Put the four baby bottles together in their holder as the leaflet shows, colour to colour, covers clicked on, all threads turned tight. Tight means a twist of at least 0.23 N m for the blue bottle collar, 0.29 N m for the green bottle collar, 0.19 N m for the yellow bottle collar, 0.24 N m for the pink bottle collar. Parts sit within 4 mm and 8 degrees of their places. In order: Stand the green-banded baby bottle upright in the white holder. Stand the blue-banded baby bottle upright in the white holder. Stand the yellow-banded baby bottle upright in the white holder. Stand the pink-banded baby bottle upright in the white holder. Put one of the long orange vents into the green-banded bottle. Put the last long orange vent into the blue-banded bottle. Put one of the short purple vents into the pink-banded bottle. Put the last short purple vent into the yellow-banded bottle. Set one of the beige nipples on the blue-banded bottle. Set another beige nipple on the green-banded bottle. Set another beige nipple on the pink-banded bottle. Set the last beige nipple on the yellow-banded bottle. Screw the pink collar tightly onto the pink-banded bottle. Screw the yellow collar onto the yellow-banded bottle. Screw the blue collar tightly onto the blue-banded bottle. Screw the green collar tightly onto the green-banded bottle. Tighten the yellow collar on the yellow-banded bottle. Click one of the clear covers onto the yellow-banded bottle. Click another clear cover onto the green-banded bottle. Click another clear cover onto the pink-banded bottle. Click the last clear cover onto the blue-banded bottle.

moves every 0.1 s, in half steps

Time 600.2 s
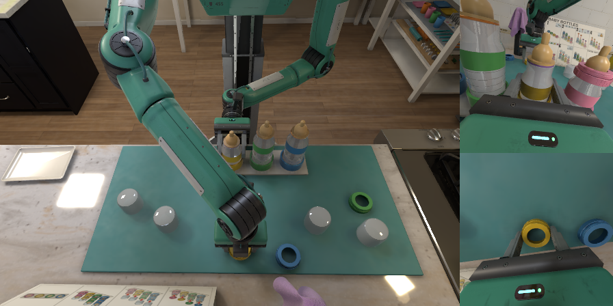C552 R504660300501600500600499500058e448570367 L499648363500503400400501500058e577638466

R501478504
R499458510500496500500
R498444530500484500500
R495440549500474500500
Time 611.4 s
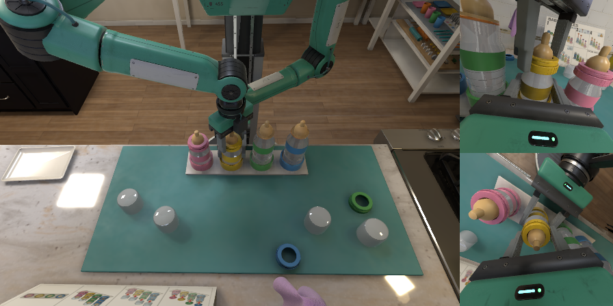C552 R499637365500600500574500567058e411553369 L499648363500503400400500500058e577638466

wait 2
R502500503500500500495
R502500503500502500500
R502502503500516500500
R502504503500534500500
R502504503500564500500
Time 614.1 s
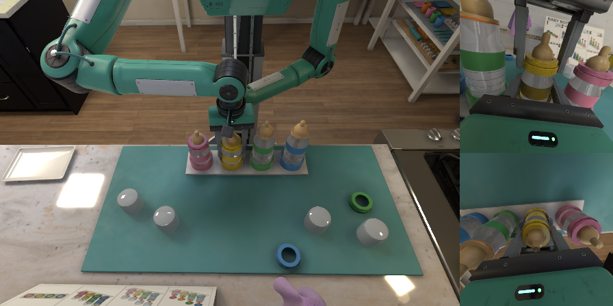C552 R499638366500600499400500499059e407584382 L499648363499503400400500502059e578638466

R504498502500606500500
R504500502499608498500
R506500501499608498500
R507500503499608498505
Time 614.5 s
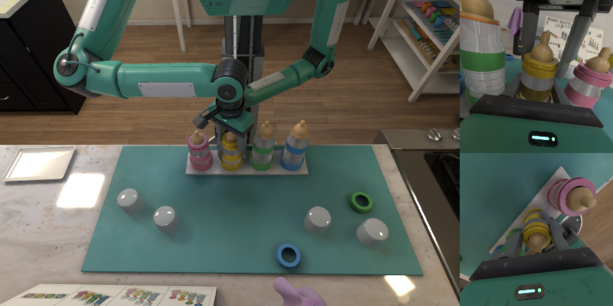C552 R498638366500600500427500568059e408592386 L499648363498503400400499502059e578638466

R508500502499602498504
R511502502499568498500
hold
hold
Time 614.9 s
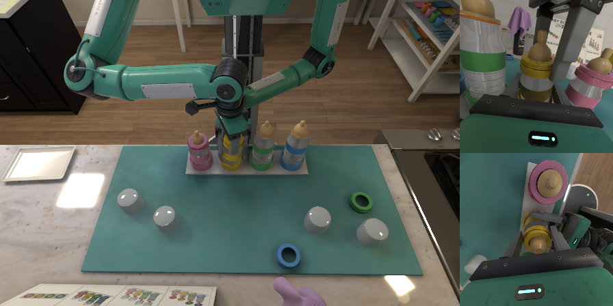C552 R497637366499600500464500593059e410597389 L500648362498503400400499502060e579638466

R513502498498508497500
hold
hold
R512502499499504498515
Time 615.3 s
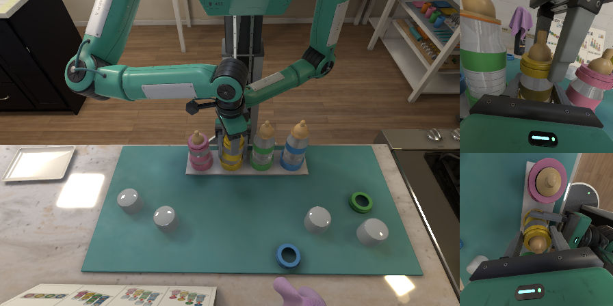C552 R498638366499600500465500594058e410597389 L500648362499503400400498500060e578638466

hold
R504500502499502498500
hold
R501498502499498498500
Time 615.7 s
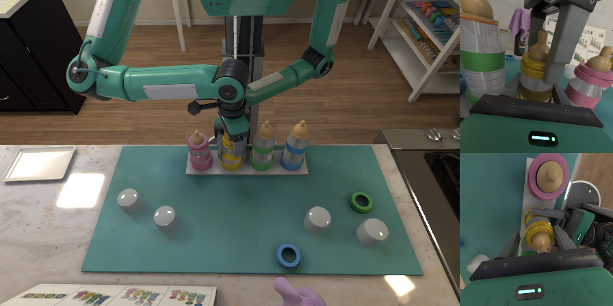C552 R499638366500600500466500594073e410598389 L499648363500503400400501500060e577638466

R501498502500486500500
R501498502500468500500
R500498500500446500500
R498498501500430500500
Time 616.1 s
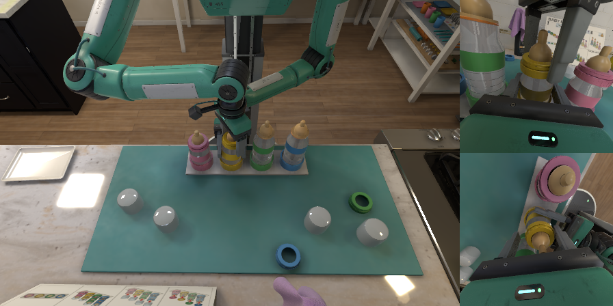C552 R499638366500600500445501584073e409595388 L499648362500503400400501500060e577638466

R499498503500422500500e490464478
R501500504500420500500
R501498502500420500500
R501498502500424500500
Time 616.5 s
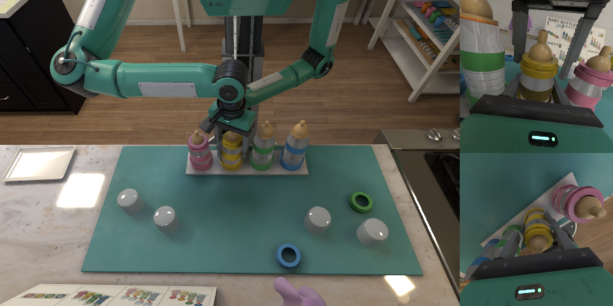C552 R499638365500600499407500538073e408588384 L499648362500503400400501500060e577638466

R499498503500454500500
hold
R502498503500498500500
hold
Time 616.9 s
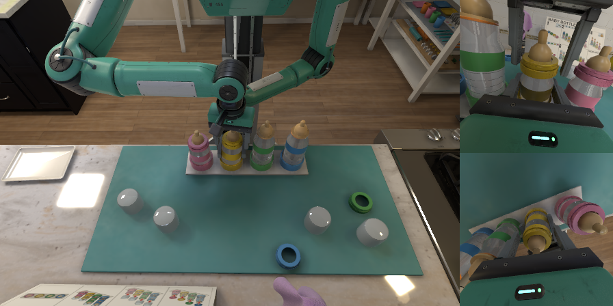C552 R499638366500600499402500518073e407586383 L499648363500503400400501500060e577638466

R501498502500500500481
hold
hold
hold
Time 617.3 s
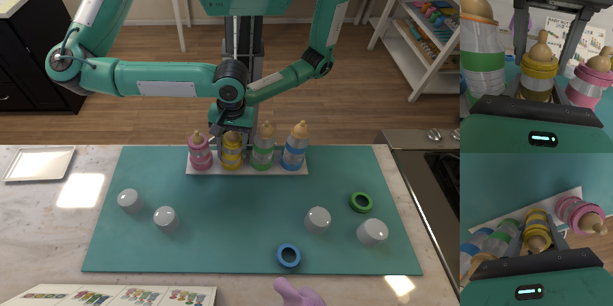C552 R499638365500600500402500518058e407586383 L499648363500503400400501500060e577638466

hold
R502498503500500500494
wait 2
R502498503500510500500
R502498503500524500500
R502498503500546500500
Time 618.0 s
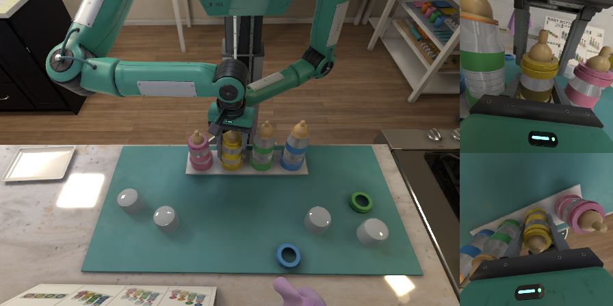C552 R499638366500600499402500521058e407587383 L499648363499503400400500501060e578638466

R502498503500568500500
R504498502500582500500
R507498503502586499500
R512498504501586497506
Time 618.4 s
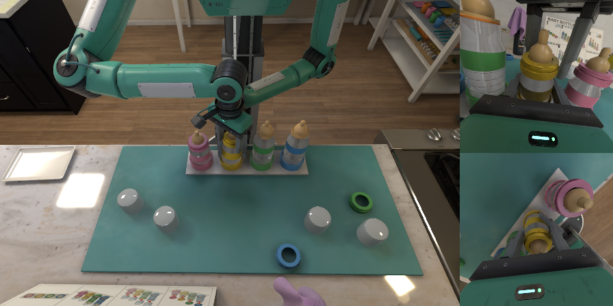C552 R497638365498600499428500569057e408592386 L500648363498503400400499502060e579638466

R516498506499586496500
R523500509498568494500
R528500510500536493500
hold
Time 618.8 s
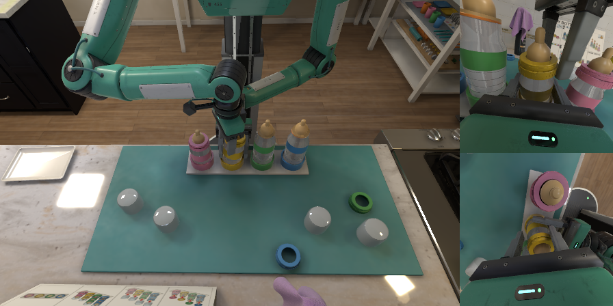C552 R495637365496600499463499593055e409596389 L501648363500503400400498500061e579638466

R530502509501508490500
hold
hold
hold
R529502507501506490519
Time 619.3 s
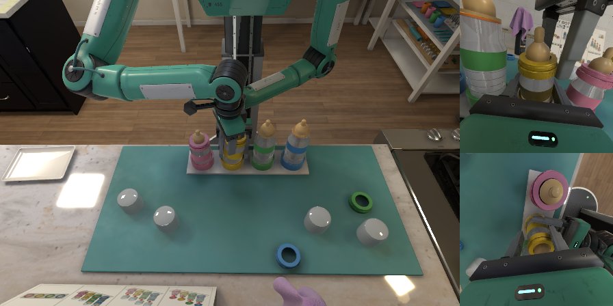C552 R496637365496600500464499593055e409596389 L501648363500503400400499500061e579638466

hold
hold
hold
R520500508500486493500
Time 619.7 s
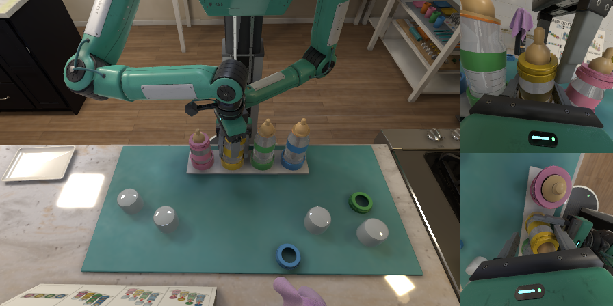C552 R497638365497600499462499592075e410596389 L501648363499503400400499501062e579638466

R520500508500446493500
R516500506501418494500
R508498504502408496500
R501498502501408497500e488460479
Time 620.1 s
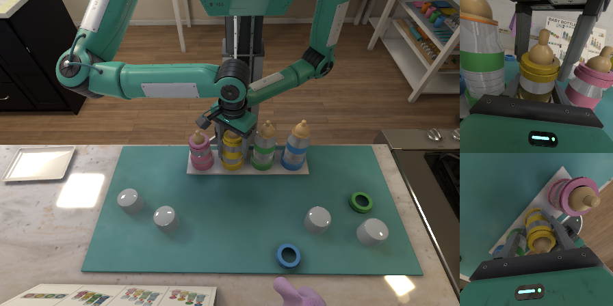C552 R499638366500600499415500553074e409592385 L500648362500503400400501500060e577638466

R498498501501406497500
R499498503502406499500
R499498503500404500500
R499498503500404500500
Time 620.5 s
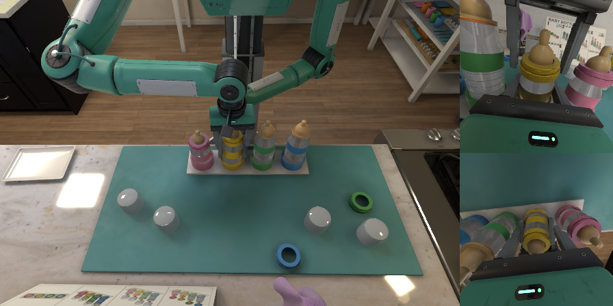C552 R499638366500600499400500493074e407583381 L500648363500503400400501500060e577638466

R499498503500404500500
R499498503502404499500
R498498501502402499500
R497488502500424500500 L498500504501500502516
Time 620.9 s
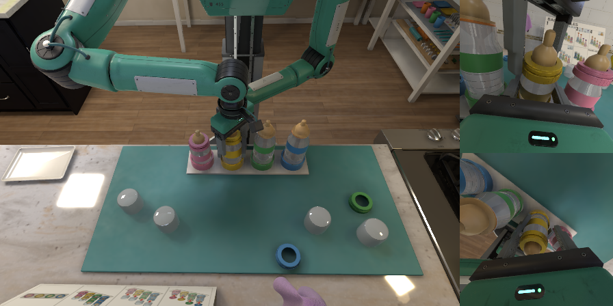C552 R500638365501600500436500423075e407577378 L499648363500503400400503500060e577638466

R493468504501464502500 L501500502501500504500
R494440502500490500500
R497420502501498497500
R489422502499502488500 L503498512
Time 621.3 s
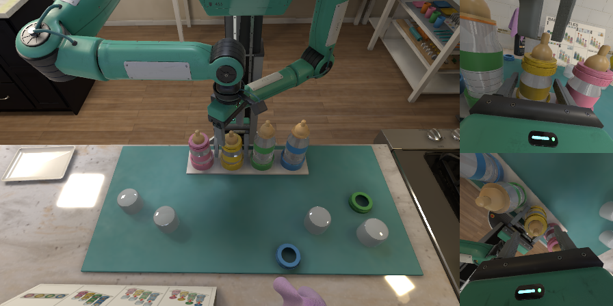C552 R498624366503600499443501418074e405570376 L499648363500503400400501500076e577638466

R479440505500504478500 L503498534
R467460508502506470500 L502498557
R461470510500506464500 L500496572500502500500
R460474508499506462500 L502480561502506499500
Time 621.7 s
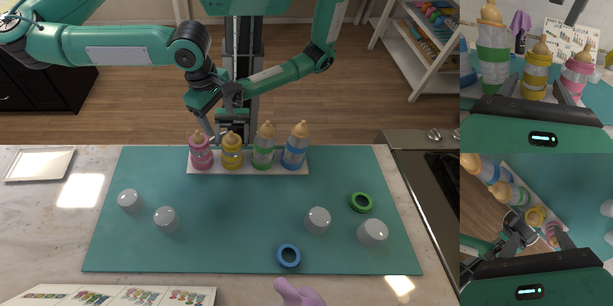C552 R492616366523597499442513420074e389569385 L499648373499503400400501501076e580638473

R460474508502506463500 L504458531503514498500
R463476506502504463500 L504436499504524495500
R462476504502504463500 L505416482503532493500e558494471
R462474504503506462500 L505404475499536496500e566492451
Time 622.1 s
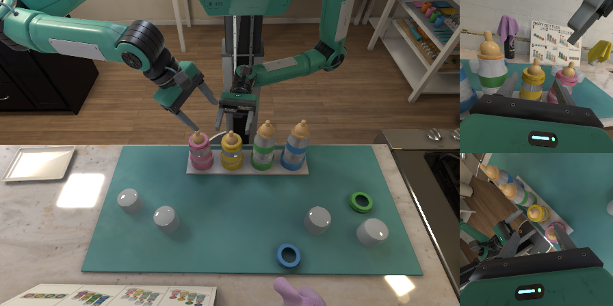C552 R482610367552586500446533423074e370568403 L500632375480507402402505521076e589636474

R461472507503506462500 L505398475495538496500e567488435
R461472510503504462500 L504394478491538497500e571484419
R461470510503504462500 L503394479487538499500
R464472507502504463500 L505398479486536500500
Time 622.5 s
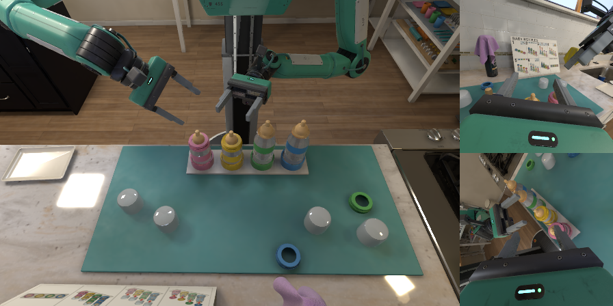C552 R472604368574567500455549426074e358565422 L500610369453502412412509546076e605633458

R468472510500504461500 L507396478481534501500
R475474512500504461500 L508398480479534502500
R481476515499506462500 L512402482481534503500
R492478517494508463500 L523414487485534503500
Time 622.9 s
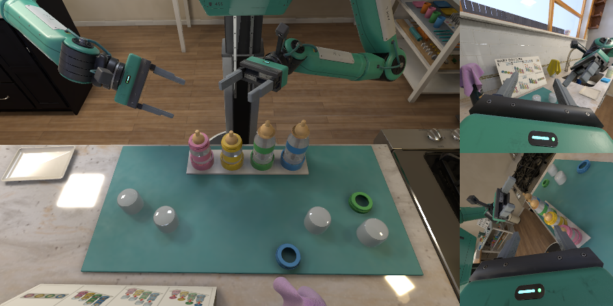C552 R467599370590544496468560427074e352562436 L502589364433490427426516566076e621621435

R508482523488508465500 L532434493490536499500
R535490530484510470500 L537452502498538497500
R562502535479514476500 L542470505503538493500
R583510538475518481503 L544486509506536494500
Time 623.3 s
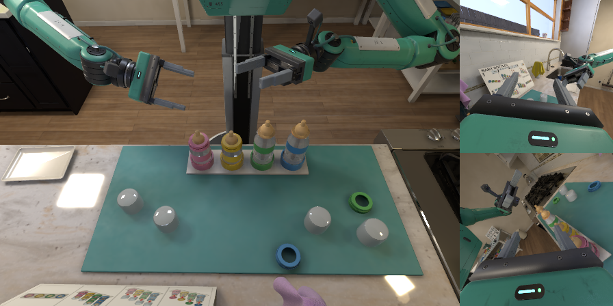C552 R473598375596524486474558423074e352566444 L508580364417491445445518581076e641599423

R594516540474518486500 L545498513508536494500
R599518540474518491500 L544508516511536495500
R599518540474518491500 L546512515513536494500
R598518538474520493500 L546518510513538494500
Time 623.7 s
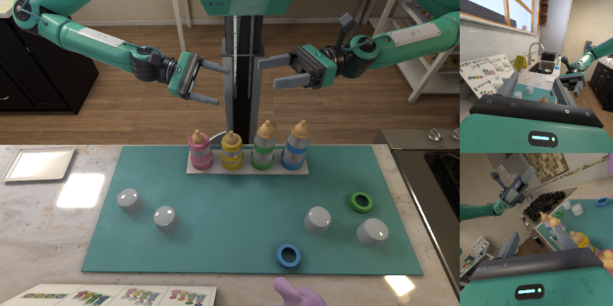C552 R496603385594510467466544417077e359583442 L519581367404499473473511595076e654579423

R596522535476522497500e556572443 L545522506509538492500
R593526524481524501500e569576434 L543530495504536488503
R589536515487530509500e586580430 L540536485499534484500
R578540505493532514500 L533542470493528478500
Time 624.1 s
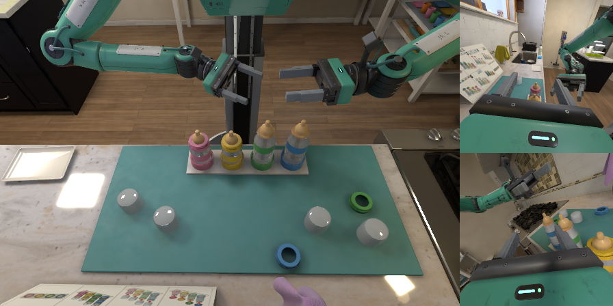C552 R516610390585507448449531420077e374600429 L529589365400509498499510599079e657567419

R564540498498532518500 L522546461487522473500
R552540494501534519500 L510544454482518469500
R541538489501534519500 L502542453479512468500
R534534487501534516500 L498540451479508468500e473464446
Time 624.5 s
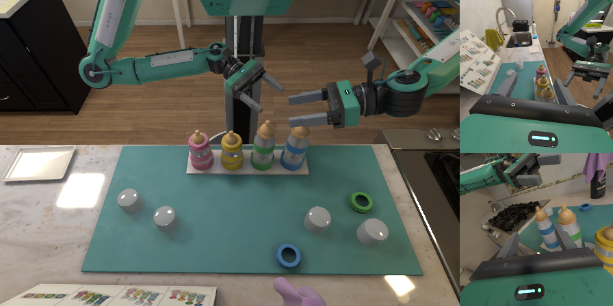C552 R528618388568517428427522436077e395616424 L532599355405531507514521597079e654561409

R530532484500536514500 L498538451478508467500e472462447
R528532484498536516500 L497536449478508467500e467466447
R525530483497536514500 L497538449479508468500
R525530483495536511500 L497536449479510468500
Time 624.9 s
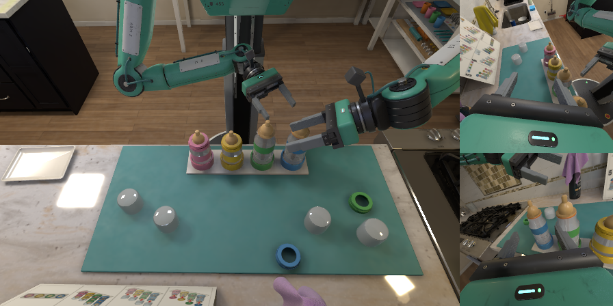C552 R534626384544521413410513458077e415628429 L532607343416554506527531591079e647554398

R525528483492536510500 L497536449480512467500
R525528483489536509500 L497534449480512467500
R525528483486534507500e588520513 L498534451480512467500
R524524486483532507500 L498534451482512469500
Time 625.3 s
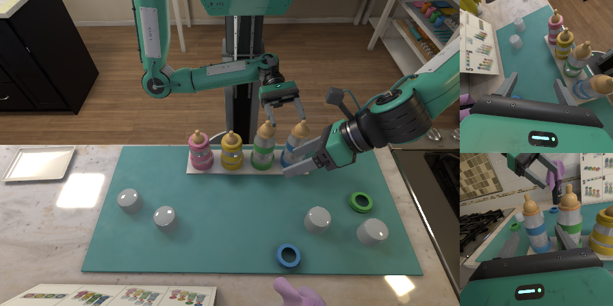C552 R540632379518514403402505482077e435634434 L532615331432573505543534584079e638549387

R523522487483530507500 L500534450483514468500
R520520491483526504500 L500534450485516467500
R516514494487520502500 L499534448485516467500e434476455
R508508497491512501500 L500534450485516467500e431480458
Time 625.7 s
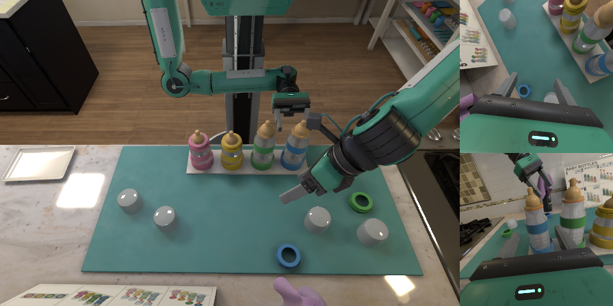C552 R545636377500503400400501500077e450635437 L533624320452588504560530574079e625544377

L499532448485516467500e427486460
L500532450488518467500e425494464
L500534450489518466500e419500465
L501540451490518468500e413506467
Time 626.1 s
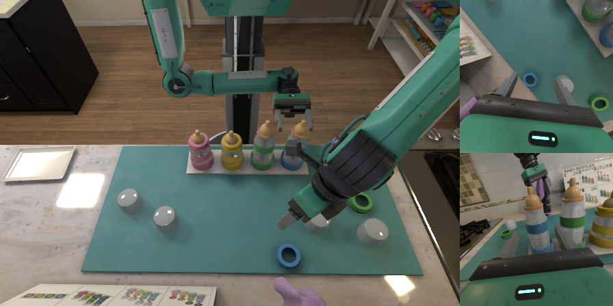C552 R545636377500503400400501501077e452636437 L534632308475597502576518563079e610542369

L503548450490518468500
L501558451492518470500
L500576457494518470500
L499576469497512478500
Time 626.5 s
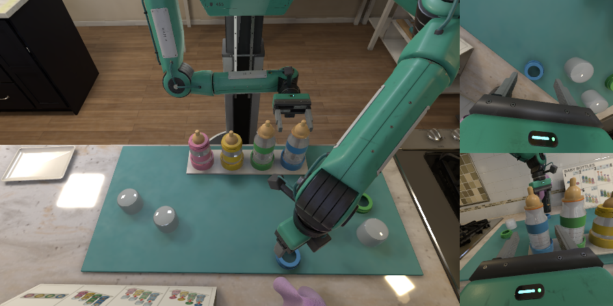C552 R545636377500503400400501500077e452635437 L535646298498600500586502551079e590548364

L497562485497506488500
L499538496
L502516503
hold
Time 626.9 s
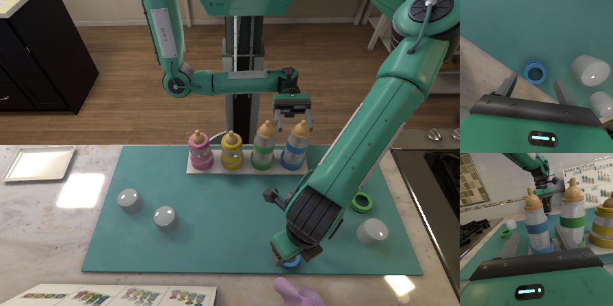C552 R545636377500503400400501500077e452635437 L535653296501600499587500550079e583555363

hold
hold
hold
hold
R498498501 L497496502
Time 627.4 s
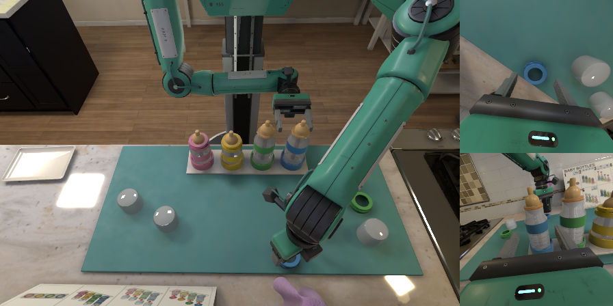C552 R545636377500503400400501500077e452635437 L535653296501600499587500550079e583555363

hold
hold
hold
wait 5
R498500487 L498514504
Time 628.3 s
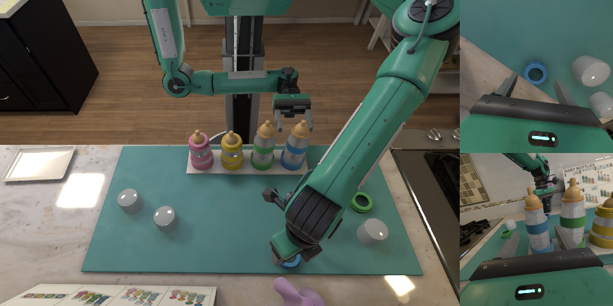C552 R545636377500503400400501500077e452635437 L535653296501600499587500550079e583555363

R497500471501500502500 L497530502
R497500456 L497536502
R496500452 L497530499500500500500
R497500456 L498524501
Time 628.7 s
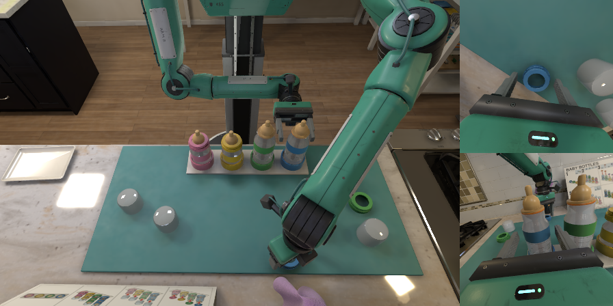C552 R544637367500503400400500500077e452634433 L534661296501600500587499550079e580560364

R498498465 L498516504500500500471
R498498475
R499498484 L501500504
R497498492
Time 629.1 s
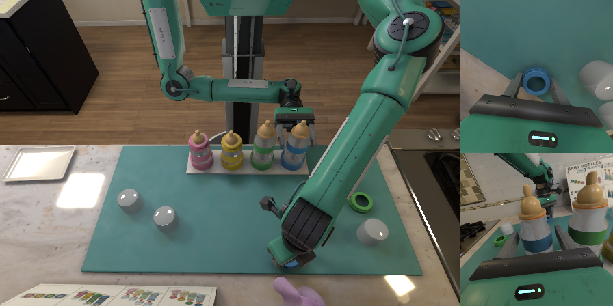C552 R545637362500503400400500500077e452633430 L534663296501600500587500550058e579562364

R499498498
hold
R499498503500500500473
hold
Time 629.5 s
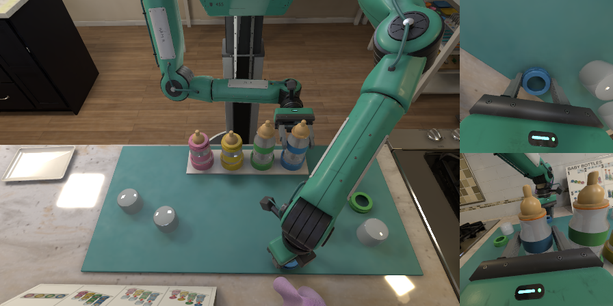C552 R545636361500503400400500500059e452633430 L534663296501600500587500550058e579562364

hold
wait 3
L499494503
L498476504
L500454507500498500500
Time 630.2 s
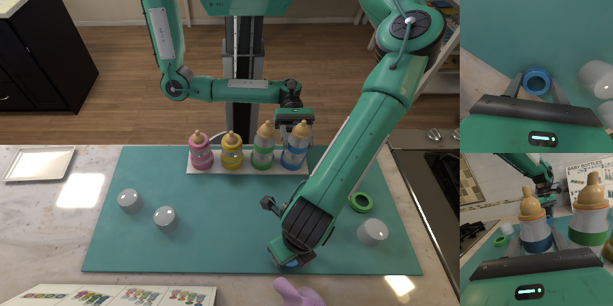C552 R545637361500503400400500500058e452633430 L534661296501600500586500550058e579561364

L504434524500488500500
L508422540500476500500e552428494
L510426554500468500500
L511442560502464499500
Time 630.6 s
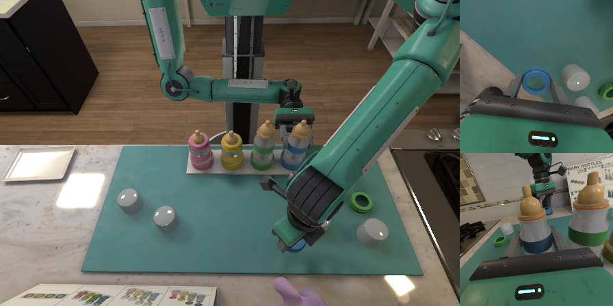C552 R545636361500503400400500500058e452633430 L535646303501600499578500563058e591546364

L511456563503462501500
L511458563502462499500
L511460563502462499500
L511460563500462500500
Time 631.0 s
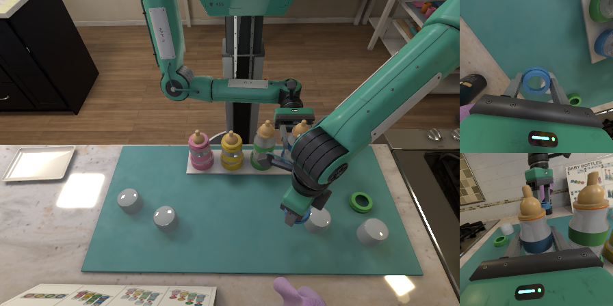C552 R545637361500503400400500500058e452633430 L537637316501600500557500582058e601536366

L511460563500462500500
L511460563500462500500
L511460563500462500500
L510460561502464499500e527460515
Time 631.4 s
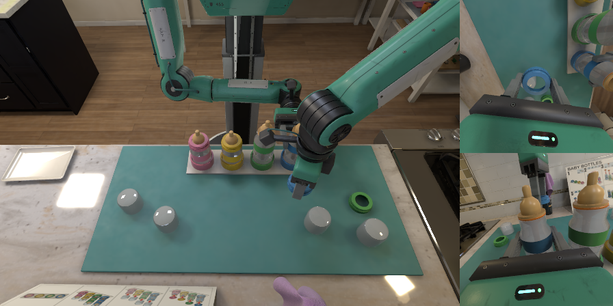C552 R545636361500503400400500500058e452633430 L539629330501600499531501595058e609527369

L510458561502462499500e522462514
L508460562500462500500e527460518
L511460563500464500500
L511460563500464500500
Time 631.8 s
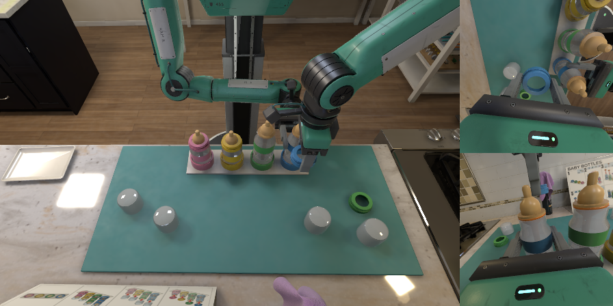C552 R545636361500503400400500500058e452633430 L541620343500600499504501600058e615518374

L510460561502462499500
L510460561502462499500
L510464561500462500500
L510470561500462500500
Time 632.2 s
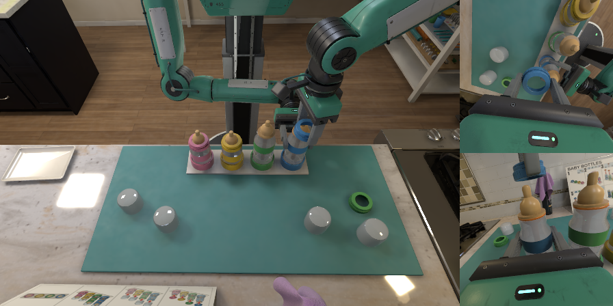C552 R545636361500503400400500500058e452633430 L543612356500600500475500597058e620511379

L509482559500466500500
L507498550500470500500e508488509
L503518534502478499500e498506497
L502528521502482499500e507532493
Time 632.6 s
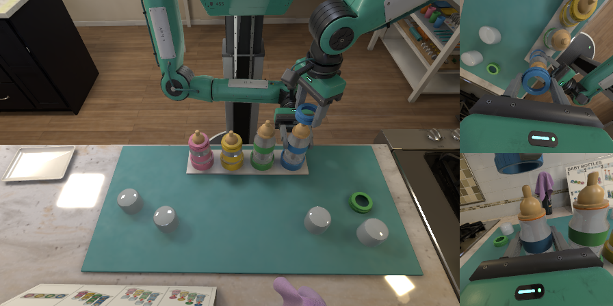C552 R545636361499503400400500501058e452633430 L545610365500600500456500590058e623509381

L499520510499452498500e513544494
L498506504497416499500e511526498
L497500502497400499500
L497498502497396499500
